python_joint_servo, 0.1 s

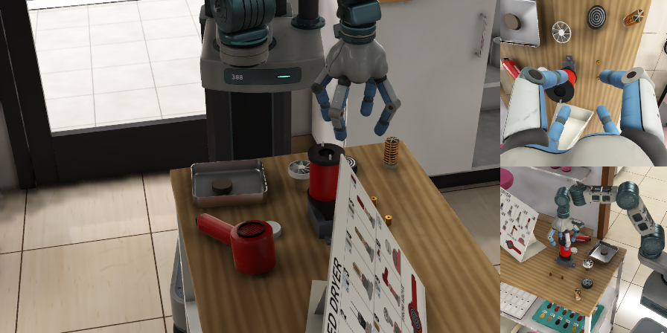R joints -1 -27 26 80 0 74 -29, 604 211 213, 0 0 -100, 53 85 0, 81, tips 0 -50 157, 50 0 158, 0 50 158, -50 0 157. Torso joints 587. Base. Camera 1844 56 901, -84 -2 -53, -1 100 -3
arm.servo_j([-0.023, -0.475, 0.446, 1.405, -0.008, 1.289, -0.509])
arm.gripper.move(0.081)
arm.move_thumb(0.000, -0.050, 0.157)
arm.move_index(0.050, 0.000, 0.158)
arm.move_middle(0.000, 0.050, 0.158)
arm.move_ring(-0.050, 0.000, 0.157)
torso.move(0.587)
base.move(0.000, 0.000, 0.000)

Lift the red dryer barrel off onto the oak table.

arm.servo_j([0.022, -0.434, 0.473, 1.360, -0.008, 1.307, -0.586])
arm.move_index(0.050, 0.000, 0.157)
